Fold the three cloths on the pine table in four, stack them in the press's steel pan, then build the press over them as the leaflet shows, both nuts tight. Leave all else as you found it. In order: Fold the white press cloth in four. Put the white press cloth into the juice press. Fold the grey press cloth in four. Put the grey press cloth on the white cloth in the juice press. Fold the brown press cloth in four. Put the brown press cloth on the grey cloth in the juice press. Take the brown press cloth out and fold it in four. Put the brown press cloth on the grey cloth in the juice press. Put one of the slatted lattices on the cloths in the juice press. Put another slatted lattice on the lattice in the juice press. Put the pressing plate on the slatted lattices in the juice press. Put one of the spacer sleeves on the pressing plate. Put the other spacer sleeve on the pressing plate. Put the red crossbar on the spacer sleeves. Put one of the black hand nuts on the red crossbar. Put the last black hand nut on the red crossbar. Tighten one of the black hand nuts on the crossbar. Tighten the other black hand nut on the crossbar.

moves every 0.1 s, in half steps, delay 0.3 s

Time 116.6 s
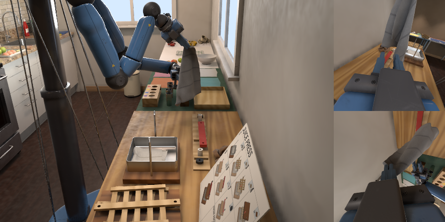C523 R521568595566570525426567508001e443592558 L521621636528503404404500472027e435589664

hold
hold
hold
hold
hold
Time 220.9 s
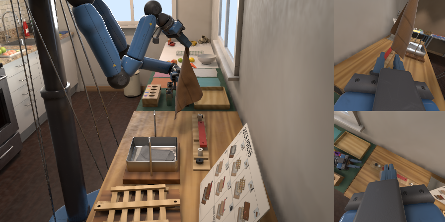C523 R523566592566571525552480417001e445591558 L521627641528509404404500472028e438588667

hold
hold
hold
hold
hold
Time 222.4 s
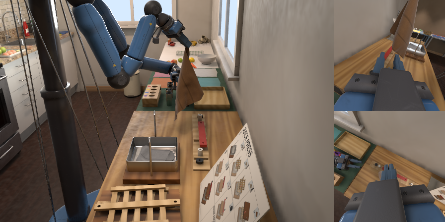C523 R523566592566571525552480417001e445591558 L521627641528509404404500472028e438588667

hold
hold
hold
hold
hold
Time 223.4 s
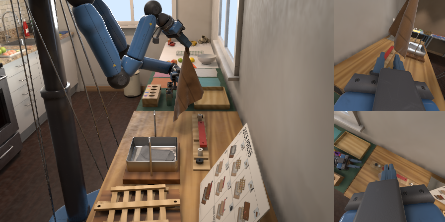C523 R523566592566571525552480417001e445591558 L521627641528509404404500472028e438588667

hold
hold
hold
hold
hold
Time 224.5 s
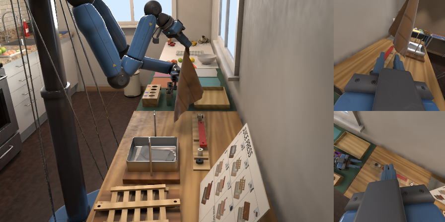C523 R523566592566571525552480417001e445591558 L522625639527510404404501473028e439588666

L534480434511508503500
L528486434510508502500
L521494435510506502500
L517500434507506502500
L513500432507504502500
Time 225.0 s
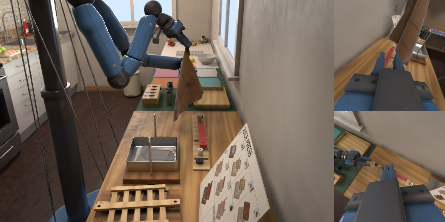C523 R523566592566571525552480417001e445591558 L531620624520518404402500479028e445585662

L510502435507504502500
L508504439507504502500
L507502446506504500500
L505502453506502500500
L505504459
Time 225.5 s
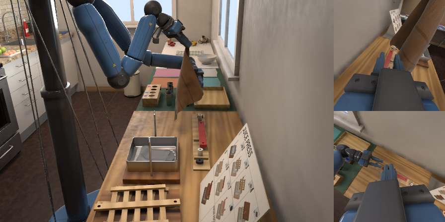C523 R523566592566571525552480417001e445591558 L536620605515525404401500485028e451583655

L505506465
L503506469
L503508472
L503508477
L502508484
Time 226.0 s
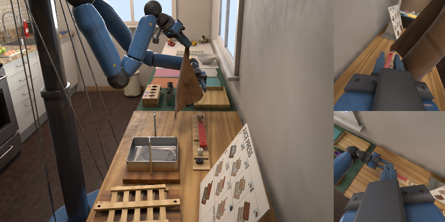C523 R523566592566571525552480417001e445591558 L538621592513529405401500487028e454581650

L499506490
L500504494
L500502497
hold
hold
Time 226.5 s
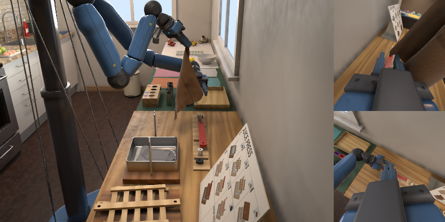C523 R523566592566571525552480417001e445591558 L538623587513529405401500487028e456580648

hold
hold
hold
hold
hold
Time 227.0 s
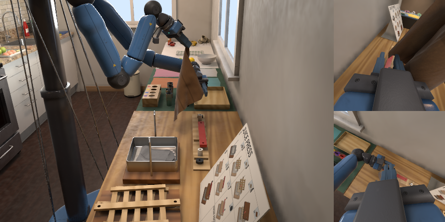C523 R523566592566571525552480417001e445591558 L538624587513529405401500487028e456579647

hold
hold
hold
hold
hold
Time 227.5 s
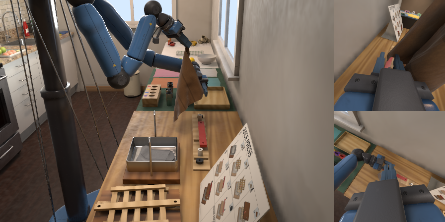C523 R523566592566571525552480417001e445591558 L538624587513529405401500487028e456579647

hold
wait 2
L501498496
L503498492
L504498490
L504500493
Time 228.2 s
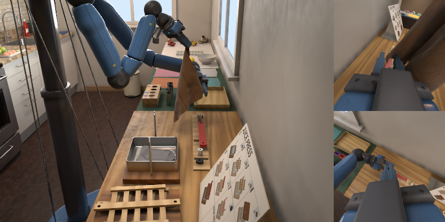C523 R523566592566571525552480417001e445591558 L539624586513529405401500487028e456579647

L501500496
hold
L500500500500500500472
hold
hold
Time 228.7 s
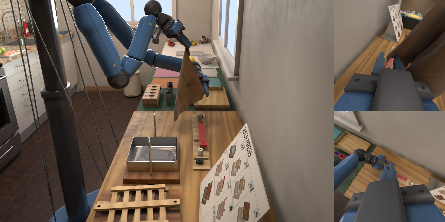C523 R523566592566571525552480417001e445591558 L539623584513529405401500487028e457578647

hold
hold
hold
hold
hold
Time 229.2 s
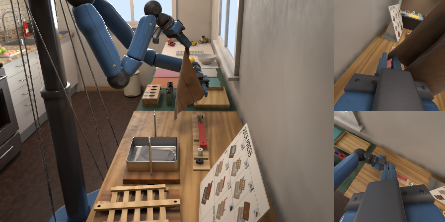C523 R523566592566571525552480417001e445591558 L540624585513529405401500487009e457578647

hold
hold
hold
hold
hold
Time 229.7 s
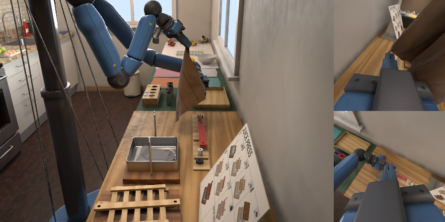C523 R523566592566571525552480417001e445591558 L539624585513529405401500487002e457578647

hold
hold
hold
hold
hold
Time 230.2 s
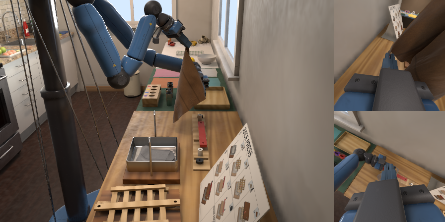C523 R523566592566571525552480417001e445591558 L539624585513529405401500487002e457578647

hold
hold
hold
hold
hold
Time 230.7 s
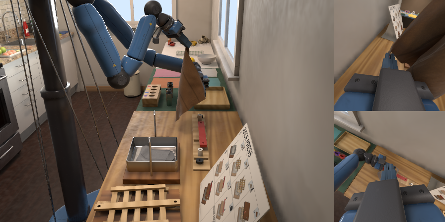C523 R523566592566571525552480417001e445591558 L539624585513529405401500487002e457578647

hold
hold
hold
hold
hold
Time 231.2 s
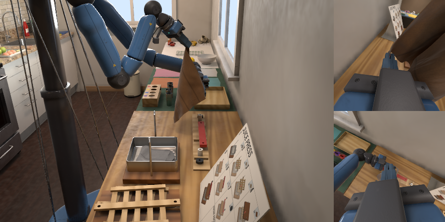C523 R523566592566571525552480417001e445591558 L539624585513529405401500487002e457578647

hold
hold
hold
hold
hold
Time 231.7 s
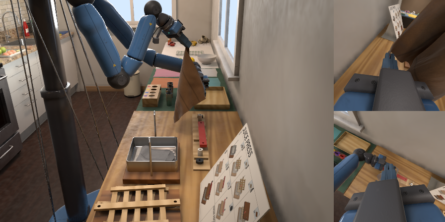C523 R523566592566571525552480417001e445591558 L539624585513529405401500487002e457578647

hold
hold
hold
hold
hold
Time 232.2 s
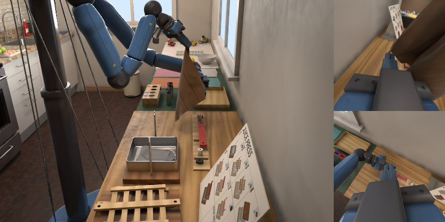C523 R523566592566571525552480417001e445591558 L539624585513529405401500487002e457578647

hold
hold
hold
hold
hold
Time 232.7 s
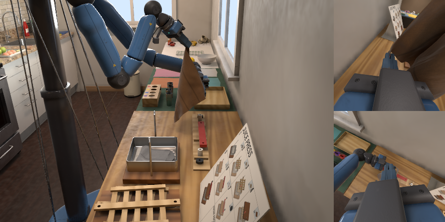C523 R523566592566571525552480417001e445591558 L539624585513529405401500487002e457578647

hold
hold
hold
hold
hold
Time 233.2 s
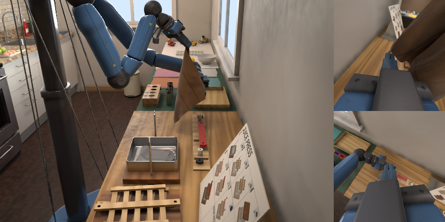C523 R523566592566571525552480417001e445591558 L539624585513529405401500487002e457578647

hold
hold
hold
hold
hold
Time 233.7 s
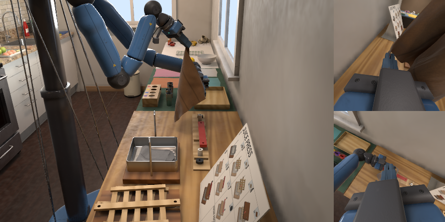C523 R523566592566571525552480417001e445591558 L539624585513529405401500487002e457578647

hold
hold
R500500500493496498500 L501498510503500497500
R500500500489490497500 L505498520504498496500
R499498501485486495500 L507498530506498497500
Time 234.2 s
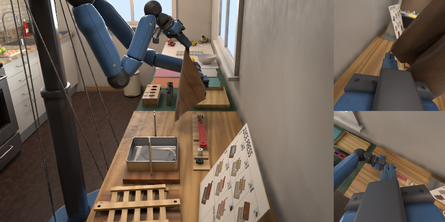C523 R523566592566571525552480417001e445591558 L539624585513529405401500487002e457578647

R499498499479484493500 L506496535507498496500
R499500499476482493500 L506492538509496494500
R497500497476480493500 L506492541510496493500
R499498496475480491500 L504490541510496493500
R499498496473480492500 L505488540509496494500
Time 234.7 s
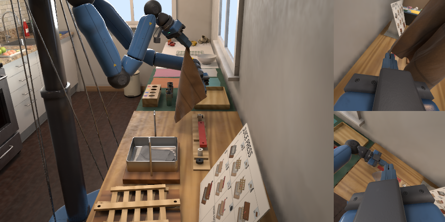C523 R523566592567571522559466427001e445591558 L541623592516533407401504485002e456579649

R500500497475480494500 L504490538510496493500
R501500496475480494500 L502490540514494492500
R501500496475480494500 L502486540520492489500
R499500496475480494500 L499484540521492488500
R499500496475480494500 L496480540521492488500
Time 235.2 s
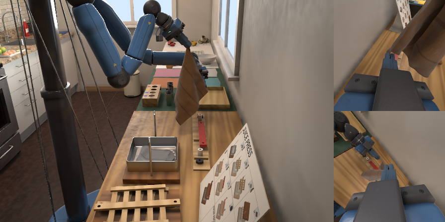C523 R523566591568571518569447450001e445591559 L542620603522542412402512482002e451582652

R500500494475480494500 L496478540524492488500
R500500494475480494500 L495476538524492488500
R500502494473480495500 L494474537523492486500
R502502493473480495500 L494474537524492488500
R502502493476480495500 L492474535523492489500
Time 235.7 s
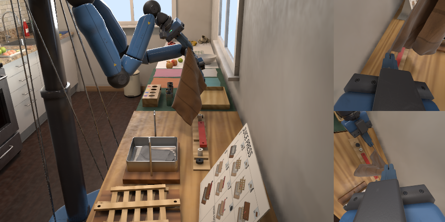C523 R523566589569571514572433482001e444591559 L542614616535558426407529478002e442588654

R502502493475478497500 L492474532523492489500
R500504494475478497500 L492474532524492491500
R500506494475480497500 L490470532524494491500
R500508494473480498500 L487468532526494492500
R500510494475480500500 L485466531526494492500
